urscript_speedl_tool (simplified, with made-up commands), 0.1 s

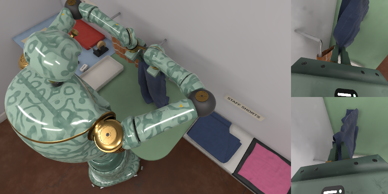R 74 736 587, 19 93 31, -61 36 -70, 12. L -26 729 679, 29 93 25, -60 37 -71, 9. Base. Camera 1129, 0 86 51, 100 1 0

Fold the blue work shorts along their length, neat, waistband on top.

right: speedl(in_tool([0.000, 0.000, 0.000, 0.00, 0.00, 0.00]), a=5)
right: rq_move(240)
left: speedl(in_tool([0.000, 0.000, 0.000, 0.00, 0.00, 0.00]), a=5)
left: rq_move(242)
set_base([-0.006, 0.000, 0.00])
